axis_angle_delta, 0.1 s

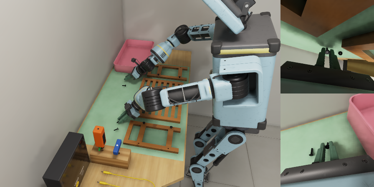R 662 -212 33, 76 4 -64, 5 -100 0, 14. L 555 187 22, 62 45 -65, -59 80 -1, 14. Base. Camera 163 1034 992, 23 -73 -64, -95 -30 0

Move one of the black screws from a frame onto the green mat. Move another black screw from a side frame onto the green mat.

right position: 0.1 0.0 -1.0; rotation: 0.45 -0.10 -0.89 0.1; gripper: 0.7
left position: 0.0 0.1 0.0; rotation: 0.11 0.64 0.76 0.1; gripper: 0.7
base: 0.0 0.0 0.0
